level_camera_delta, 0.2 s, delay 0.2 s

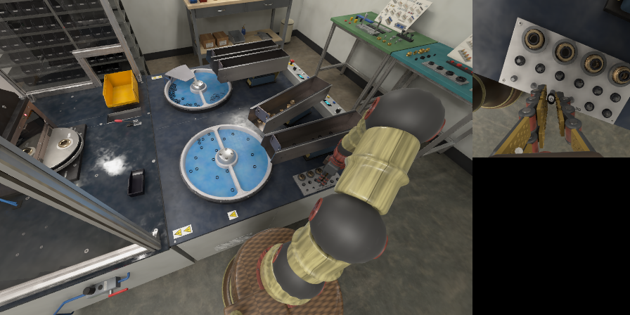R 446 852 461, -1 100 0, 72 1 69, 13. Base. Camera 900, 0 81 58, 100 0 0

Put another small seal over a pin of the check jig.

R542523510500499499499 B500500500
